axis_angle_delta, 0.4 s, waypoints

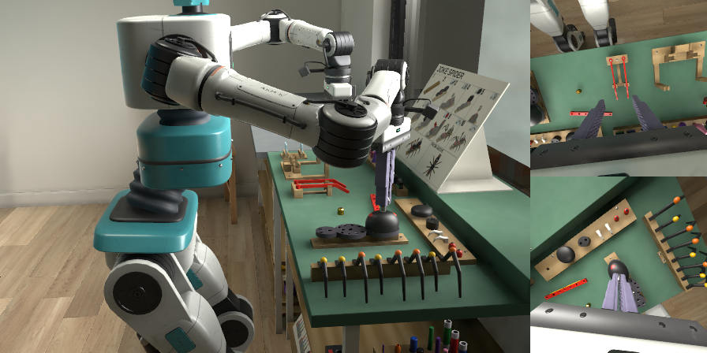R 455 -117 100, 0 1 -100, -66 -75 0, 4. L 410 192 138, 0 0 -100, -2 100 0, 64. Base. Camera 161 -1146 497, 4 95 -31, 100 -5 -2

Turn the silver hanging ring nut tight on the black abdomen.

right position: 0.1 0.1 0.0; rotation: 0.00 0.00 -1.00 49.1; gripper: 3.4
left position: 0.0 0.0 0.0
base: 0.0 0.0 0.0
